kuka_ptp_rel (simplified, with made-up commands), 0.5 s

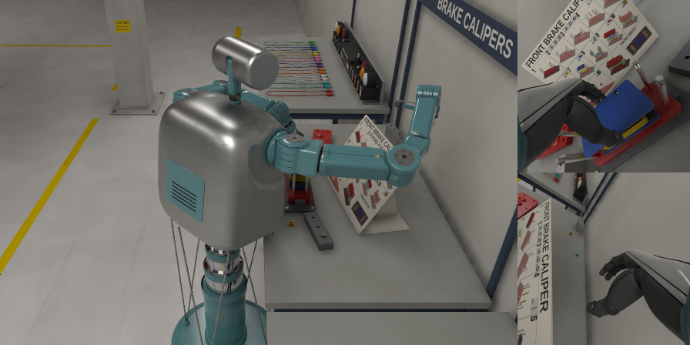R joints 92 62 -60 86 78 -78 11, 578 -393 318, 0 0 -100, 98 17 0, 59, tips 15 10 125, 24 84 125, 6 84 125. L joints 84 27 -89 120 52 -69 51, 409 -2 129, -6 5 -100, -70 71 8, 71, tips 16 -4 125, 23 -90 125, 6 -90 125. Torso joints 300. Base. Camera -858 -985 1074, 62 58 -53, 69 -72 1

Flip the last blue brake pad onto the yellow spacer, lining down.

R: GRIP(58.7)
L: PTP_REL {A1 -0.60, A2 0.06, A3 -0.35, A4 -0.60, A5 -0.45, A6 0.85, A7 -0.86}
L: GRIP(55.7)
L: SET_thumb({thumb_x -1.1, thumb_y 0.9, thumb_z -0.1})
L: SET_index({index_x 1.5, index_y -0.9, index_z 0.2})
